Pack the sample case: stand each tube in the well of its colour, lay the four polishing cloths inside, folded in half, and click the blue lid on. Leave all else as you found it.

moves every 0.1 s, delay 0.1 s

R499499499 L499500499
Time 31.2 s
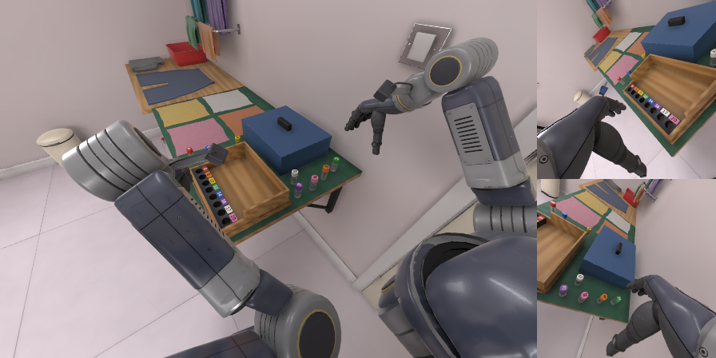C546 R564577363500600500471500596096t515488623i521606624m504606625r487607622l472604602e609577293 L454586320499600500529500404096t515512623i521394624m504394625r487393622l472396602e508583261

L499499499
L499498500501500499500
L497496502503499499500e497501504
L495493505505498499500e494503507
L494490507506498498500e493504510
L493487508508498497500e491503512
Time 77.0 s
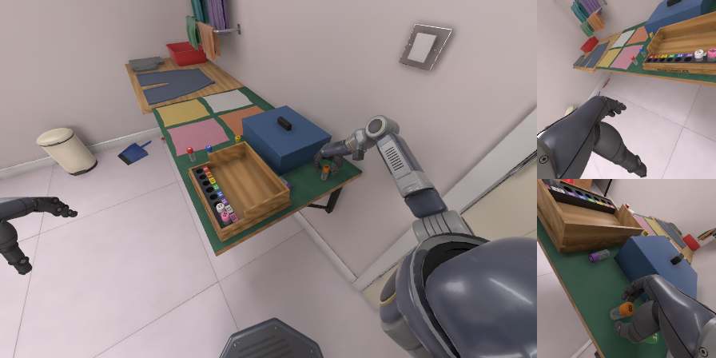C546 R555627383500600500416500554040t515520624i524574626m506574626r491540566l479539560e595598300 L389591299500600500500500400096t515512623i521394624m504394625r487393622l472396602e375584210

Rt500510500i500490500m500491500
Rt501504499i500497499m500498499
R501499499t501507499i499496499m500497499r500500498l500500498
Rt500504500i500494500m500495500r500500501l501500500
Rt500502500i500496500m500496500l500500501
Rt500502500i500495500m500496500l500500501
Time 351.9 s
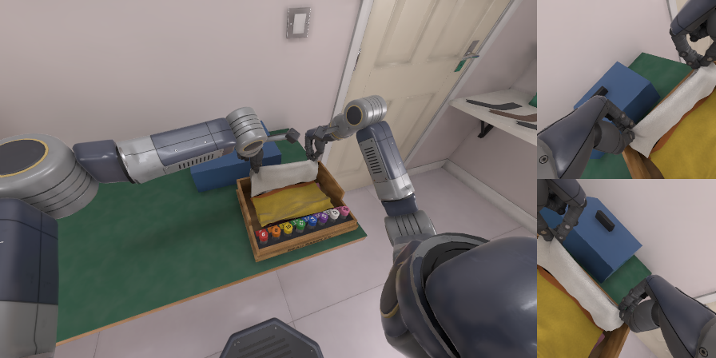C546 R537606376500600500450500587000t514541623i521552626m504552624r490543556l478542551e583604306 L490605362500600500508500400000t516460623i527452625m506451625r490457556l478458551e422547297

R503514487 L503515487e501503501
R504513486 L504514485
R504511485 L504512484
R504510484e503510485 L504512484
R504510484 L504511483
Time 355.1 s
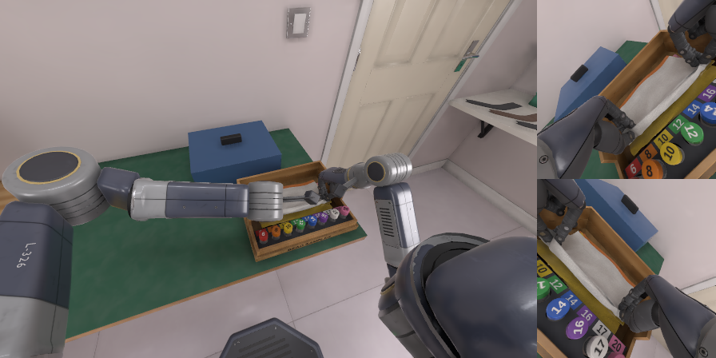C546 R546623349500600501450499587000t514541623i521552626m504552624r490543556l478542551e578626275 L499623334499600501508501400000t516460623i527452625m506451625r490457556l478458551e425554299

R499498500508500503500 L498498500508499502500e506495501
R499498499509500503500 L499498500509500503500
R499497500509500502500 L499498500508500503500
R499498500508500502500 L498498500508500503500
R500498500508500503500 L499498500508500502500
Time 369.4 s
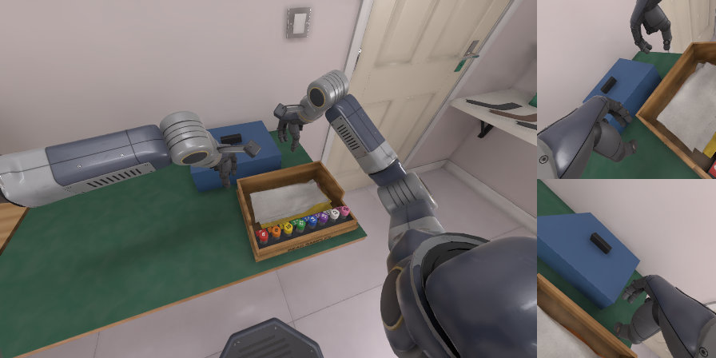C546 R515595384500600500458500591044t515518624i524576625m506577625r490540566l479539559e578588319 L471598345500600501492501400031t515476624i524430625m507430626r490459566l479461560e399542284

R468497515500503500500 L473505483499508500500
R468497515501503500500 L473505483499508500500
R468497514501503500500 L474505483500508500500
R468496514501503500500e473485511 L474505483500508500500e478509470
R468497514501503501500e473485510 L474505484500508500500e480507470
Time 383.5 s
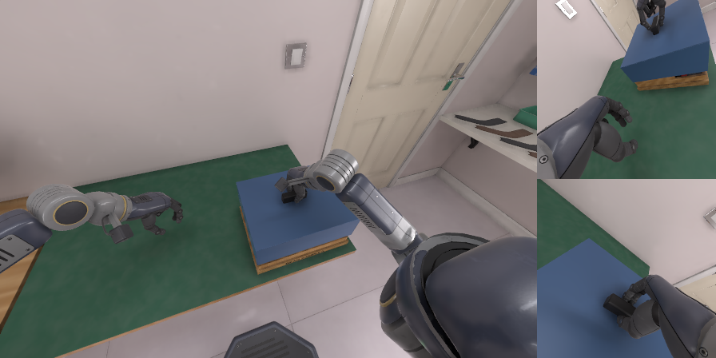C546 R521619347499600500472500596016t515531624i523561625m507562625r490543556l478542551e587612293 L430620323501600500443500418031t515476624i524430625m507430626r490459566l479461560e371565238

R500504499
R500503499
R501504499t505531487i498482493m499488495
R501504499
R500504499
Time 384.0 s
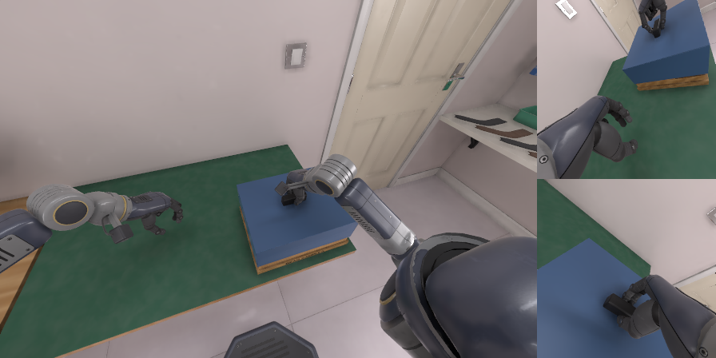C546 R521622346499600500472500596016t515531624i524561625m506562625r490543556l478542551e587614291 L430620323501600500443500418031t515476624i524430625m507430626r490459566l479461560e371565238

R500504499
R500504499
R500504498
R501504499
R501503499
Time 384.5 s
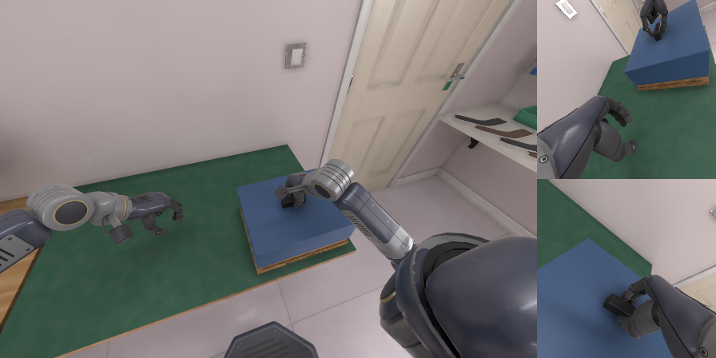C546 R521625346499600500472500596016t515531624i524561625m506562625r490543556l478542551e586616288 L430620323501600500443500418031t515476624i524430625m507430626r490459566l479461560e370565238

R501504499
R500504499
R500504499e502500497
R500504499e502500497
R501504499e502501497
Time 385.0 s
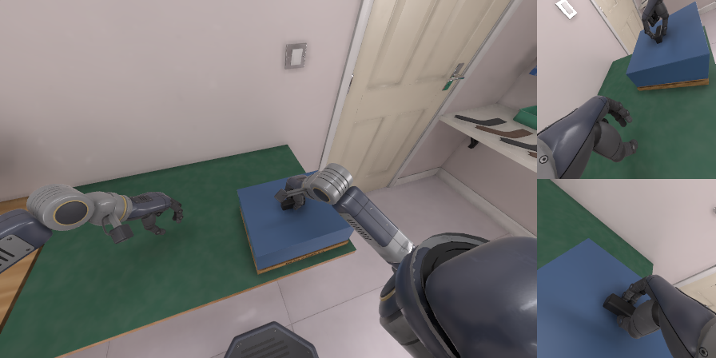C546 R521628346499600500472500596016t515531624i524561625m506562625r490543556l478542551e586617286 L430621323501600500443500418031t515476624i524430625m507430626r490459566l479461560e371566238

R500503499
R500503498
R500504498
R500498499500500500500
hold
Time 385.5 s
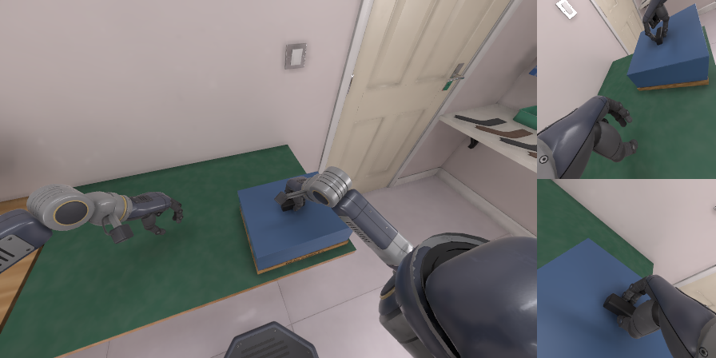C546 R521630347499600501472499596016t515531624i524562625m506562625r490543556l478542551e587618284 L430620323501600500443500418031t515476624i524430625m507430626r490459566l479461560e371566238

R500499499
hold
hold
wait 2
R500501498
R500503498
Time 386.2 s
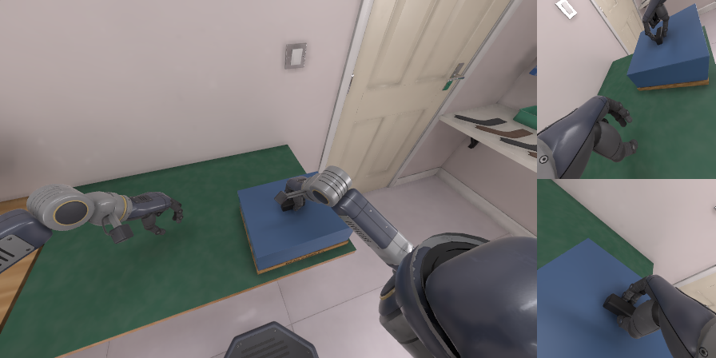C546 R521630347499600500472499596016t515531624i524561625m506562625r490543556l478542551e586617284 L430620323501600500443500418031t515476624i524430625m507430626r490459566l479461560e370566238

R500506499
R500508499
R500509499
R500510499
R500510499t504530487i497483493m499486493
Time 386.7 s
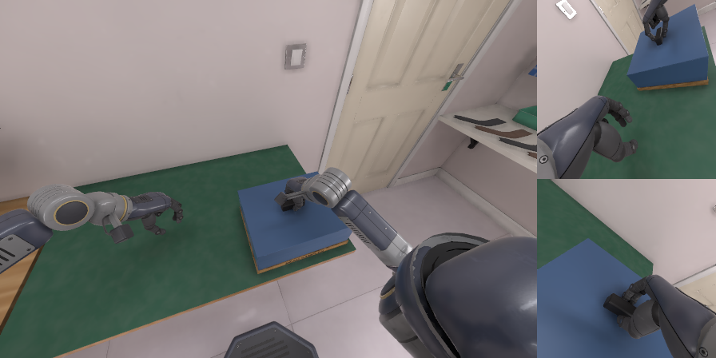C546 R521630347498600501472498596016t515531624i524562625m506562625r490543556l478542551e586618284 L430621324501600500443501418031t515476624i524430625m507430626r490459566l479461560e370566239

hold
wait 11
R501509498
R501508498
hold
R500507499
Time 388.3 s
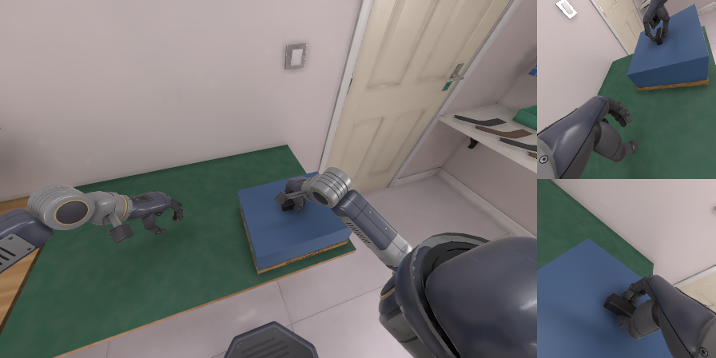C546 R521630347498600501472499596016t514531623i524562625m506562624r490543556l478542551e586618284 L430620324501600500443500418031t515476624i524430625m507430626r490459566l479461560e371566239

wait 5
R501506499
R501505499
R500503499
R500502498
R501501498
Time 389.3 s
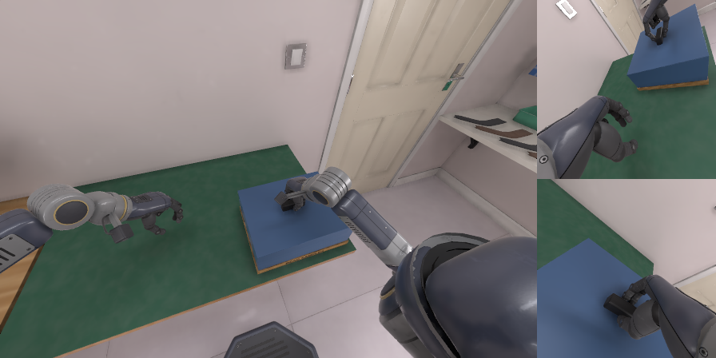C546 R521630347499600501472499596016t514531623i524562625m506562624r490543556l478542551e586618284 L430620324501600500443500418031t515476624i524430625m507430626r490459566l479461560e371566238

R500500498
R500499498
R500498498
hold
hold
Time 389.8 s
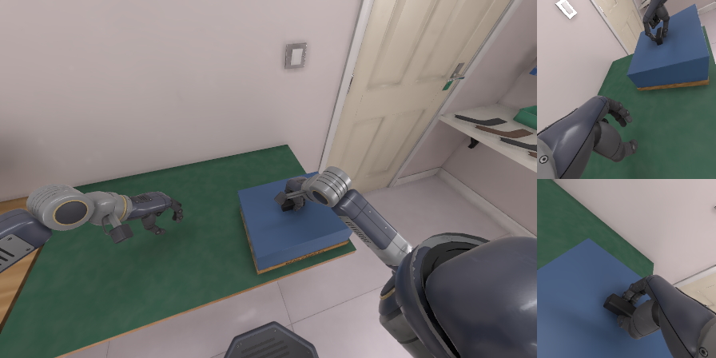C546 R521630346499600500472499596016t514531624i524562625m506562624r490543556l478542551e586618284 L430620323501600500443500418031t515476624i524430625m507430626r490459566l479461560e370565238

hold
hold
hold
hold
R500497498
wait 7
R500496498
hold
R500495498
hold
hold
hold
hold
hold
hold
R500497498t502516495i499491497m500493497
R500498498t500499500i500499500m500499500
R500499498t500499500i500502500m500501500
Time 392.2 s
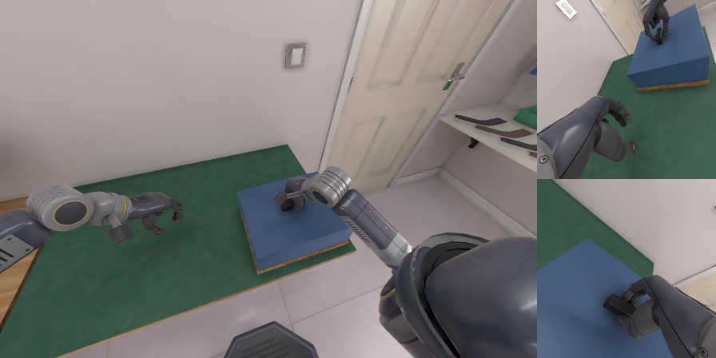C547 R521630346499600500472499596017t514531624i524562625m506563625r490543556l478542551e586618284 L430620323501600500443500418031t515476624i524430625m507430626r490459566l479461560e370565237

R500500499t500498500i500502500m500502500
R501501499t500497500i500503500m500503500
Rt500492500i500508500m500508500r500499502l500499501
Rt501485500i500515500m500516500r500497503l500500503
Ri500516499m500512500r500498506l500499503
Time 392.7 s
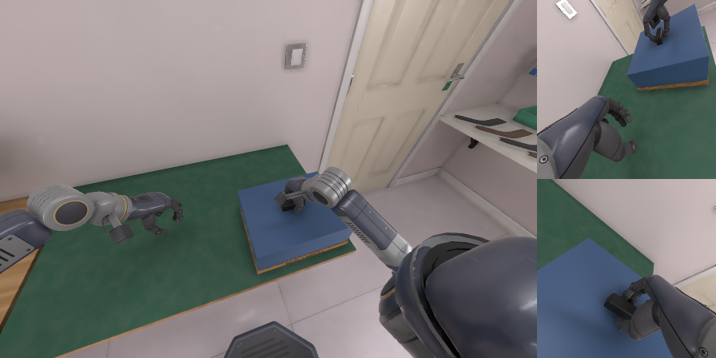C546 R521630346499600500472499596027t514526624i524567626m506568625r490543556l478542551e586618284 L430620323501600500443500418031t515476624i524430625m507430626r490459566l479461560e371566238

Ri500512499r500499504l501498506
Ri500504500m501502500
Ri500499500m501502500r500500502l500500503
Rr500500502l500500502
Ri500498500r500500502
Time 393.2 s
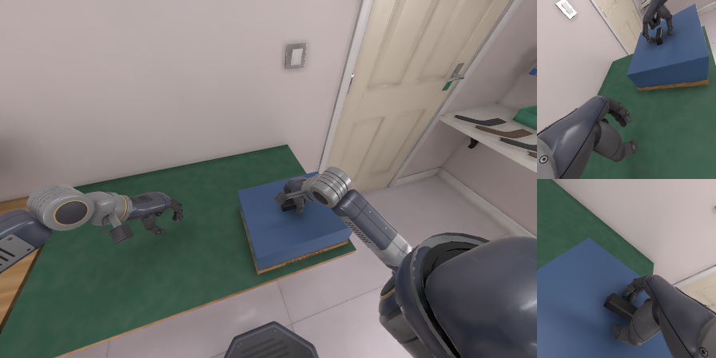C546 R521630347499600500472499596053t515513624i524583625m506580625r490540562l478539558e586618284 L430620323501600500443500418031t515476624i524430625m507430626r490459566l479461560e371566238

Rr500500502
R500498499r500500502
R500493499r500500502
R500487499500499500500
R500479500500499499500m500499500
R501472501500499499500
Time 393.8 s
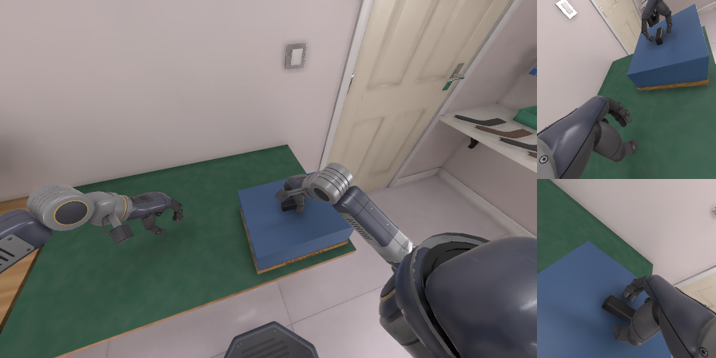C546 R521626347499600500471499596053t515513624i524581625m507581625r490540566l478539559e586617286 L430620323501600500443500418031t515476624i524430625m507430626r490459566l479461560e371566238

R503470502500498499500e505480524
R507471504500497500500e507480520
R510472506500497500500e507482516
R511473507500496500500e506482514
R511473507500496500500e507482512
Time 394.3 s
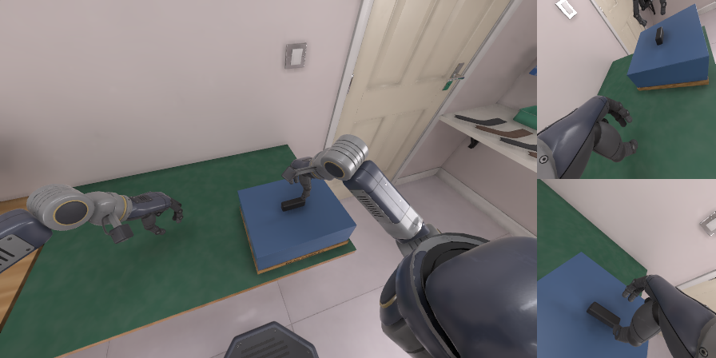C546 R524611349500600500467500594052t515513624i524581625m507580625r490540566l478539559e589607297 L430620323501600500443500418031t515476624i524430625m507430626r490459566l479461560e371566238

R511474507500497500500
R511476506500497500500
R509479505500497500500
R507484504
R505489502500499500500
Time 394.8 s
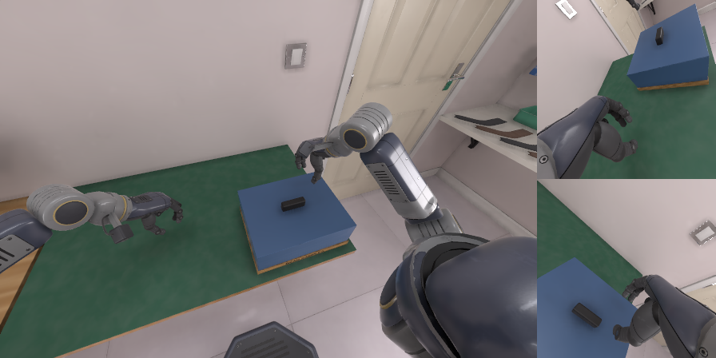C546 R529599353500600500461500592052t515513624i524581625m507580625r490540566l478539559e592599303 L430620323501600500443500418031t515476624i524430625m507430626r490459566l479461560e370566238

R503494501
hold
hold
hold
hold
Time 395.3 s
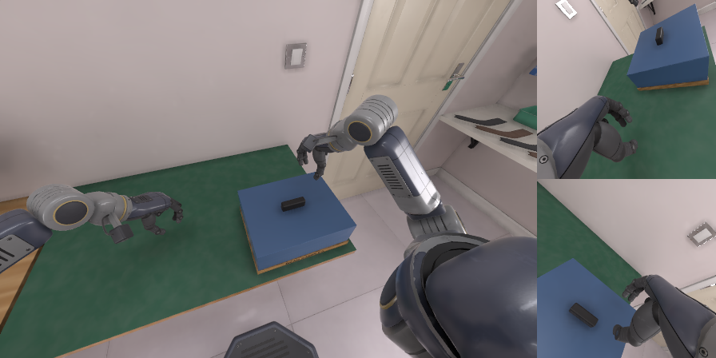C546 R530596353500600500461500592052t515513624i524581625m507580625r490540566l478539559e593597304 L430620323501600500443500418031t515476624i524430625m507430626r490459566l479461560e370566238

hold
hold
hold
hold
hold
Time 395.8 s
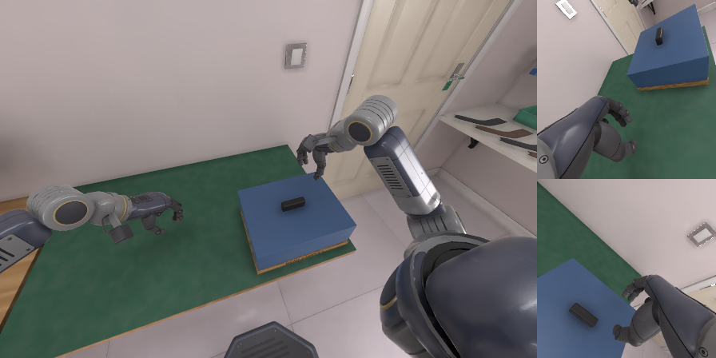C546 R530596353500600500461500592052t515513624i524581625m507580625r490540566l478539559e593597304 L430620323501600500443500418031t515476624i524430625m507430626r490459566l479461560e370566238

done
